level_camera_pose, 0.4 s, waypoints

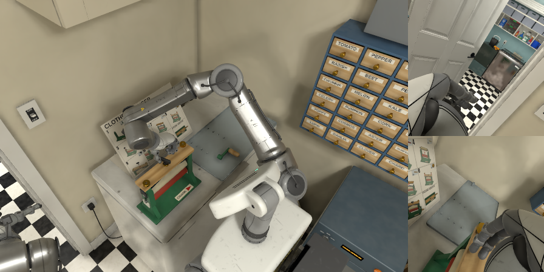R -146 866 708, 0 100 -1, 66 0 75, 49, tips 13 17 135, 26 82 136, 6 82 136, -11 44 71. L -546 748 414, 1 44 90, 100 -7 3, 104, tips 9 10 133, 25 -112 135, 6 -113 135, -11 -113 131. Base. Camera 1124, 1 73 68, 100 -1 0
R464716427500600499566500575049t500500500i500500500m500500500r500500500 L363687353501544590600493503104t500500500i500500500m500500500r500500500 B500500500

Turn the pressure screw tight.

R469717431500600500566500575044t501506499 L364687354501544590600493502104 B500499500
